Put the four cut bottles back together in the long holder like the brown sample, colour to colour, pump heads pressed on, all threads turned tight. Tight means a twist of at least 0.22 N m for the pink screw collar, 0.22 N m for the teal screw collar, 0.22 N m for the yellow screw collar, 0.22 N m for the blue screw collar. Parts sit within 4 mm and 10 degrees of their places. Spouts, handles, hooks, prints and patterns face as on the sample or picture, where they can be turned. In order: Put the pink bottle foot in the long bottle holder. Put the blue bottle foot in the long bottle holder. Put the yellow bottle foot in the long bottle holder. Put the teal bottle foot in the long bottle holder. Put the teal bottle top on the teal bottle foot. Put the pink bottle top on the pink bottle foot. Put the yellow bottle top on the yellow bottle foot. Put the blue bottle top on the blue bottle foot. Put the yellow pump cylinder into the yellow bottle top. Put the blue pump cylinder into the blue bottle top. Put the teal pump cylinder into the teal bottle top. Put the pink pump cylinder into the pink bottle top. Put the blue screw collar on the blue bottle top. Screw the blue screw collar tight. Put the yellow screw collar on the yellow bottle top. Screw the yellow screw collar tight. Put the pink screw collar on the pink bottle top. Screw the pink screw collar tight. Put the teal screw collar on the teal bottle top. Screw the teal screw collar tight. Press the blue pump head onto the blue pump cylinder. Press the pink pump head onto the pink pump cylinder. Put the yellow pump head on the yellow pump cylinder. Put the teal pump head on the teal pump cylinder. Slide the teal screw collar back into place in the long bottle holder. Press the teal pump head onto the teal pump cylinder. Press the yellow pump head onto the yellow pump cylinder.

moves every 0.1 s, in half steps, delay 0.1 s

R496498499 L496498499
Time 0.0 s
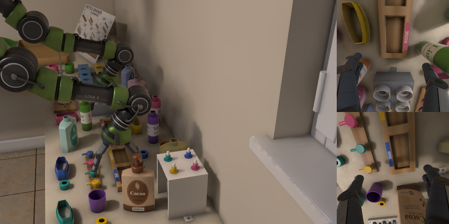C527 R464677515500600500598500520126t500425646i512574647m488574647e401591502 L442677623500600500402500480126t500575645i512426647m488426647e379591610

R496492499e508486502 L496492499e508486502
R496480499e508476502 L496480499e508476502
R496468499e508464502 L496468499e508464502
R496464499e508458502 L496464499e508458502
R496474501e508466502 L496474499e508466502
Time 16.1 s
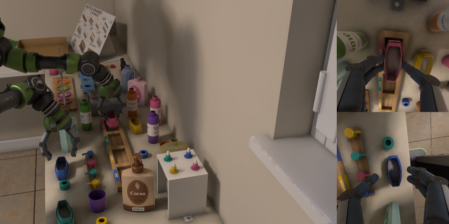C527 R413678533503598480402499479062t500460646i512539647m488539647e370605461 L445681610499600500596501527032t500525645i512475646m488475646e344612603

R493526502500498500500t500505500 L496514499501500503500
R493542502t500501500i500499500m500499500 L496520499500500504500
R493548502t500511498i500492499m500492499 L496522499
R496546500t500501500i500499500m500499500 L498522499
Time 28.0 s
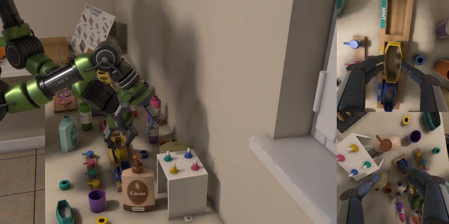C527 R481638504501600504401500514054t500464645i512534647m488535646e382613497 L461680553494598520596501527032t500525645i512476647m488476646e377607584

L498512499498500506500
L498518499497500507500
L500520500
L499522502499502504500
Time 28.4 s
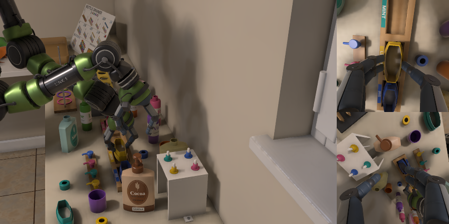C527 R481638504501600504401500514054t500464645i512534647m488535646e382613497 L461683553490598519596504527032t500525645i512476647m488476646e379606584

L497522501
L497520501
L497516501
L497512501
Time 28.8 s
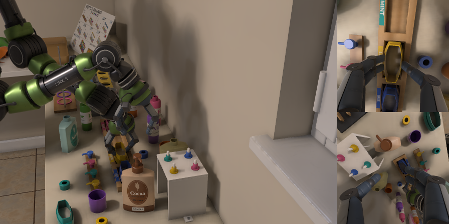C527 R481638504501600504401500514054t500464645i512534647m488535646e382613497 L461687553489598519596506526032t500525645i512476647m488476646e381605583

hold
hold
hold
R487486495497506501500t500492500i500509499m500509500 Lt500495499i500505498m500503499
R473476487495512502500t500483500i500517499m500517500 L497502501t500501500i500501500m500501500
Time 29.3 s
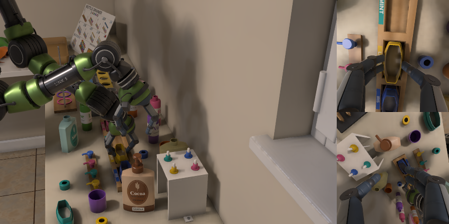C527 R480638504501600504401500514054t500464645i512535647m488535646e382613497 L461687553489598518596506526032t500525645i512476647m488476646e381605583

R448478474492522503500t500477500i500524500m500523500 L497492501t500502500i500499500m500499500
R427494461489532502500t500481500i500520500m500519500 L497480503t500503500i500497500m500497500
R411512453486538503500m500512500 L500460506501498498500t500503500i500496500m500496500
R403524450485542505500t500495500 L504442512501496498500t500507500i500491500m500492500
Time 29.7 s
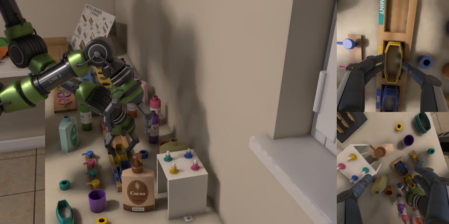C527 R472636499500600500404500528102t500440646i512559647m488559647e373612496 L461686553489598518596506526037t500528645i512474647m488474646e380605583

R401532450485542507500 L513424527497490497500t500507501m500492501
R403536450484544509500 L525410542494484498500
R405538451486544510500 L534400551491478495500t500503500
R408540450485544511500 L538394557491476495500m500499500
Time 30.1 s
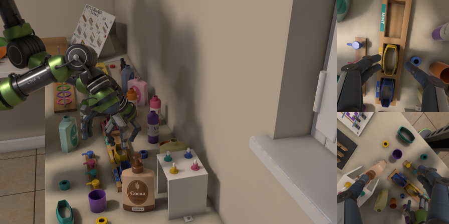C527 R455641490494599492414499551108t500437646i512562647m488562647e360610495 L464673557490598516595505532052t500535646i512466647m488466647e379606587

R408542450487544512500 L537392559492476493500
R408546450487544512500 L537390559492476493500
R409552452489544513500 L537390559492476493500
R416560455489544513500 L537390559492476493500
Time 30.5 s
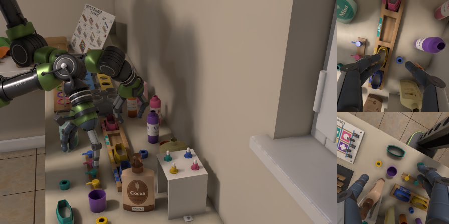C527 R442648483486598487428499569108t500437646i512562646m488562647e352608494 L470657566492599510590503544053t500536645i512466647m488465647e380606589

R433574464489542513500 L537390559492476493500
R454590474491542514500 L538392557493476491500
R475598486492540514500 L537398555493478491500
R493596495493536512500 L536408552495480492500
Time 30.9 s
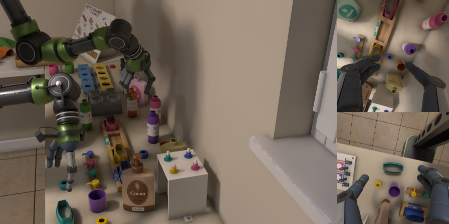C527 R429660476476596487448499585108t500437646i512562646m488562647e348607496 L477638576496600503583502556053t500536645i512466647m488465647e386604591

R504584501495524509500 L530428546496484494500
R506568502 L522448538499488497500
R503542503 L512470524
hold
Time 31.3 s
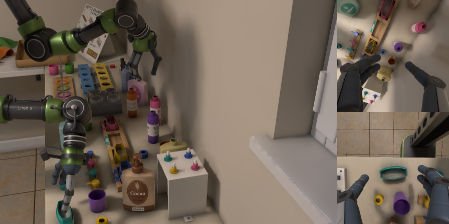C527 R429676475467594488463499593108t500437646i512562646m488562647e356609496 L484624584499600500576500565053t500536645i512466647m488465647e393601592

hold
hold
R498498499
hold
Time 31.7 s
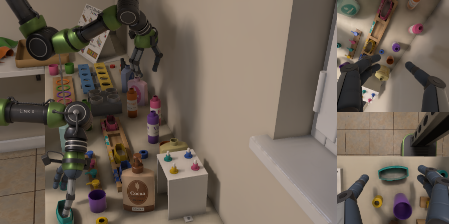C527 R429678475468594488463499593108t500437646i512562646m488562647e356609496 L484623585499600501576500565053t500536645i512466647m488465647e394601592

hold
R497514501t500501500i500499500m500499500
R496528500t500505501i500495501m500496501
R496544500t500501500i500499500m500499500
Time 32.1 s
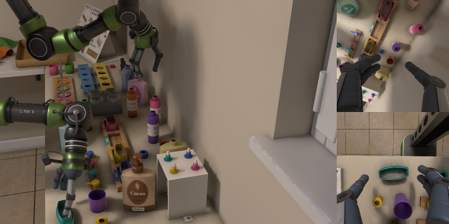C527 R429679475468594488463499593107t500437646i512561647m488561647e356609496 L484623585499600501576500565053t500536645i512466647m488465647e394601592

R498550499t500505501i500496501m500496501
R500546500t500501499i500499499m500499499
R497536501t500502500i500498500m500499500
R497520501t500506500i500495500m500495500
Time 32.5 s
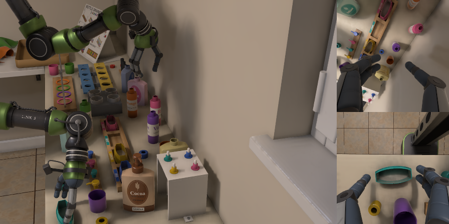C527 R429686475467594488463499593100t500441646i512558647m488558647e358610497 L484623585499600501576500565053t500536645i512466647m488465647e394601592

Rt500499500i500501500m500500499
R497502501m500501500
hold
Ri500501500m500501500
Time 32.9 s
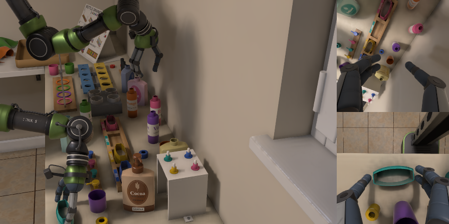C527 R429689475468594488463499593099t500441646i512557647m488558647e358610496 L484623585499600501576500565053t500536645i512466647m488465647e394601592

Rt500503500i500496500m500496500
Rt500504500
Rt500504500i500495500m500496500
Rt500504500i500495500m500496500
Rt500504500i500495500m500496500
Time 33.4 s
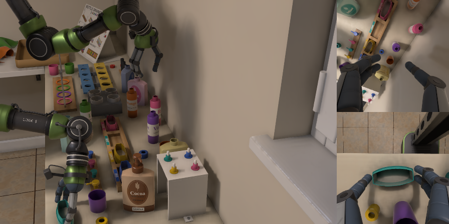C527 R429689475468594488463499593092t500445646i512553647m488554647e358610496 L484623585499600501576500565053t500536645i512466647m488465647e394601592

Rt500504500i500495500m500495500
Rt500499500i500495500m500501500
Ri500495500m500501500
Ri500495500
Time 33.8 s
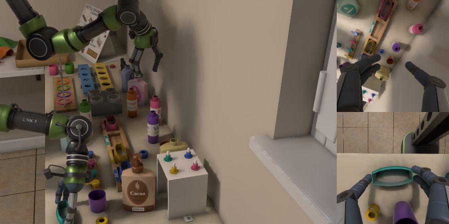C527 R429689475468594488463499593088t500446646i512547647m488553647e358610496 L484623585499600501576500565053t500536645i512466647m488465647e394601592

Ri500495500
Rt500504500i500498500m500497500
Rt500509500i500496500m500493500
Rt500511500i500495500m500492500
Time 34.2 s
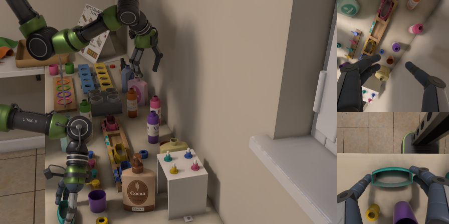C527 R429689475468594488463499593083t500448646i512544647m488552647e358610496 L484623585499600501576500565053t500536645i512466647m488465647e394601592

Rt500504500i500499500m500496500
Rt500507500i500495500m500492500
Rt500508500m500491500
Rt500509500i500494499m500490500
Rt500510500i500493499m500489500
Rt500511500m500488500
Rt500513500i500493500m500487500
R498496499
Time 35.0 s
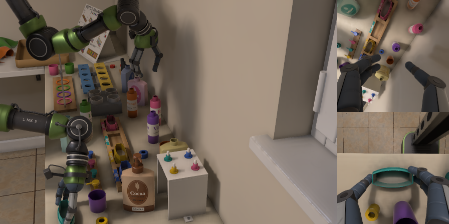C527 R429689475468594488463499593079t500450645i512540646m488551646e358610496 L484623585499600501576500565053t500536645i512466647m488465647e394601592

R497482501500502500500
R499464504500510500500t500513500m500486500
R501442515500530500500
R506428530501552498500i500495499m500485500
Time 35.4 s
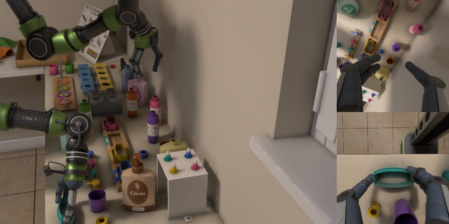C527 R429685476467594489466499594075t500452646i512537647m488550646e358610497 L484623585499600501576500565053t500536645i512466647m488465647e394601592

R512426558502570494500t500512499m500484500
R518434582504578489500
R521450602509576476500
R521464608517570461500
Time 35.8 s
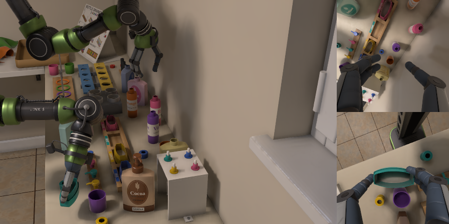C527 R432673488473596506510497599074t500452645i512537646m488550646e363611495 L484623585499600501576500565053t500536645i512466647m488465647e394601592

R516478604522568453500
R514486599529568453500
R511492590535570460500
R513494584538572467500
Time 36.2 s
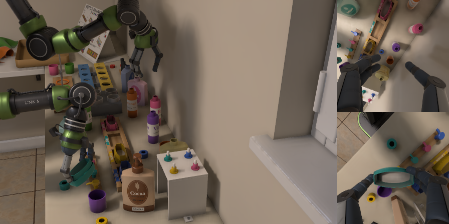C527 R436670504501598521541480589074t500453645i512537646m488550646e358610493 L484623585499600501576500565053t500536645i512466647m488465647e394601592

R513496578541574477500
R514496576542576486500
R512496575542576497500
R512496575540578507500
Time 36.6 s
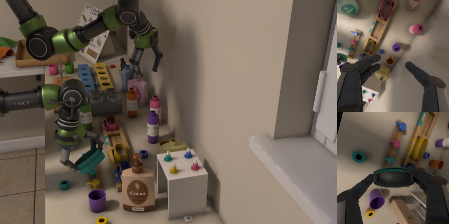C527 R439669519529588538572454552074t500452645i512537646m488550646e351608491 L484623585499600501576500565053t500536645i512466647m488465647e394601592

R514496576538576519500
R515496578534574530500
R520494583527570540500
R522494590521568551500
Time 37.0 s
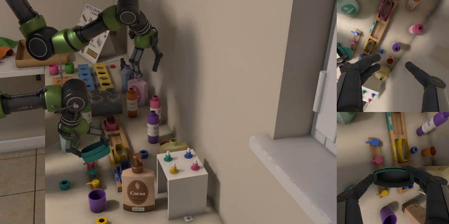C527 R442669530535585540590458512074t500452645i512537646m488550646e353608491 L484623585499600501576500565053t500536645i512466647m488465647e394601592

R526492600512564558500
R528492611505562560500
R527490620500566549500
R525490625500574534500
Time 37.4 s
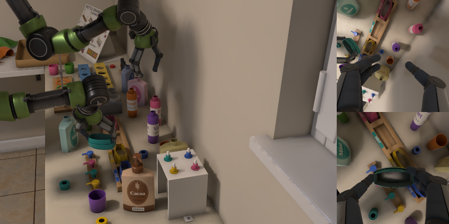C527 R446668547521591535596488474074t500452645i512537646m488550646e368612493 L484623585499600501576500565053t500536645i512466647m488465647e394601592

R521492626499582519500
R520494621502588507500
R520498617501588503500
R519506612503588499500
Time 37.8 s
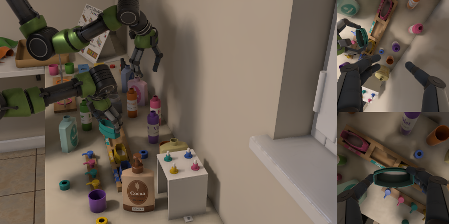C527 R451667570525594521569498428074t500452645i512537646m488550646e379613495 L484623585499600501576500565053t500536645i512466647m488465647e393601592

R513532589504584500500
R505556560505578498500
R496570528505554498500
R492566510
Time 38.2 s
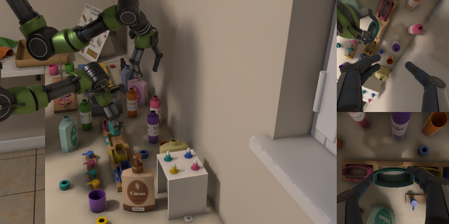C527 R453675582532594509531498405073t500453645i512536646m488550646e381613497 L484623585499600501576500565053t500536645i512466647m488465647e394601592

R491546501501510498500
hold
hold
hold
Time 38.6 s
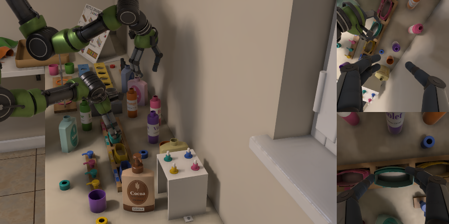C527 R452680582533594508527498404072t500453645i512534646m488550646e381613497 L484623585499600501576500565053t500536645i512466647m488465647e394601592

hold
R501500503499496504500
R505502504495494507500
R507504505492488510500
R506504507489486511500
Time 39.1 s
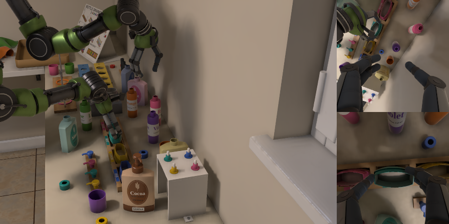C527 R453681582530595507530497405072t500453645i512534646m488550646e383613500 L484623585499600501576500565053t500536645i512466647m488465647e394601592

R504506506489486513500
R501508503491488512500
R500514500495492509500
R498518499
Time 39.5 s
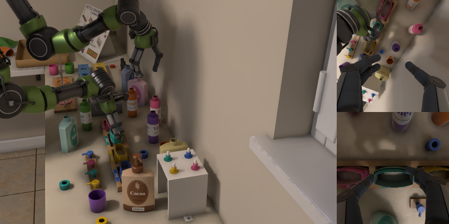C527 R454683583523597503537494407072t500453645i512534646m488550646e387612504 L484623585499600501576500565053t500536645i512466647m488465647e394601592

R498522499
R498522499
R498516499
hold
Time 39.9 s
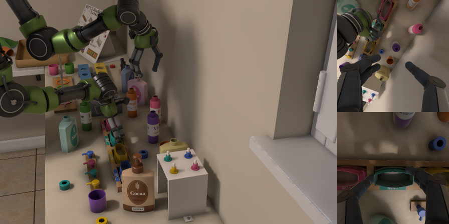C527 R454686583522597503538494408072t500453645i512534646m488550646e388612504 L484623585499600501576500565053t500536645i512466647m488465647e393601592

hold
hold
R498500499498500499500t500505500i500499500m500492500 L493504523498498499500t500507500i500492500m500493500
R497498501t500500501i500500501m500500501 L489508547498496499500
R497488501t500499500i500502500m500502500 L480520580500492500500m500494500
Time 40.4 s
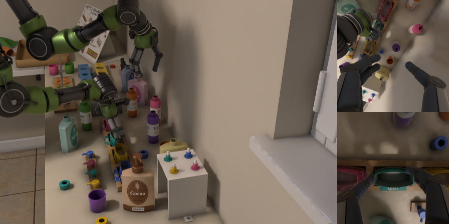C527 R454687583522597503538495407072t500453645i512534646m488550646e388612505 L484623586499600500576500565056t500537645i512464647m488464647e393601592

R496476500t500498500i500503500m500503500 L476526602500490500500
R494458500500496500500t500497500i500504500m500503500 L473536616500488500500
R488444498500490500500t500493500i500512500m500507500 L472538624500486500500
R474436496502478501500t500491500i500519500m500508500 L471540626500484500500
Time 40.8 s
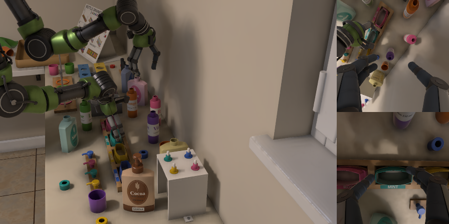C527 R453682583522597503539494408079t500450645i512538646m488554647e387612504 L480628604499600500572501570067t500543645i512458647m488458647e387605600

R458436493502466501500m500504500 L471542628500486500500
R443440491501456503500t500497500m500499500 L471540626500486500500
R435446490501454503500i500504500m500497500 L469542625500486500500
R431452491501452503500 L471540626500486500500
